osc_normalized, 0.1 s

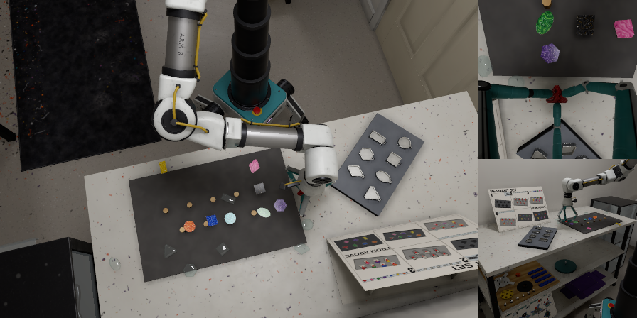R 500 -325 26, 0 0 -100, -44 90 0, 21, tips 0 -16 167, 15 8 167, -15 8 168. Base. Camera 544 -661 1242, -21 22 -95, 74 67 -1

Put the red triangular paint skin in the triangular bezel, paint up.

[0.113, 0.099, -0.001, 0.004, 0.005, 0.028, 0.93, 0.000, 0.000, 0.000, 0.000, 0.000, 0.000, 0.000, 0.000, 0.000, 0.000, 0.000, 0.000]
